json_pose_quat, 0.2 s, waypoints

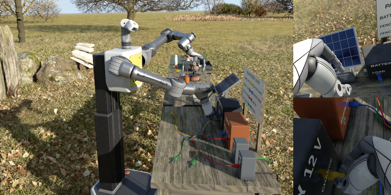R 668 160 63, 47 45 -76, 18 -89 -42, 3, tips 16 36 133, 17 61 135, 7 49 68, -11 46 60. L 496 338 373, 13 -21 -97, -85 -53 0, 17, tips 15 -27 134, 16 -74 135, 7 -47 80, -11 -44 71. Base. Camera 873 -1774 812, -34 89 -29, 94 35 -2
{"right": {"position": [0.668, 0.160, 0.063], "rotation": [0.233, -0.936, -0.032, -0.261], "gripper": 0.003, "thumb": [0.016, 0.036, 0.133], "index": [0.017, 0.061, 0.135], "middle": [0.007, 0.049, 0.068], "ring": [-0.011, 0.046, 0.060]}, "left": {"position": [0.496, 0.338, 0.373], "rotation": [0.060, 0.869, -0.479, 0.109], "gripper": 0.017, "thumb": [0.015, -0.027, 0.134], "index": [0.016, -0.074, 0.135], "middle": [0.007, -0.047, 0.080], "ring": [-0.011, -0.044, 0.071]}, "base": [0.000, 0.000, 0.000]}

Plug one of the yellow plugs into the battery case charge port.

{"right": {"position": [0.673, 0.160, 0.061], "rotation": [0.233, -0.936, -0.031, -0.264], "gripper": 0.000, "thumb": [0.020, 0.071, 0.117], "index": [0.024, 0.026, 0.116]}, "left": {"position": [0.498, 0.339, 0.373], "rotation": [0.060, 0.869, -0.479, 0.108], "thumb": [0.015, -0.028, 0.135], "index": [0.016, -0.074, 0.134]}}
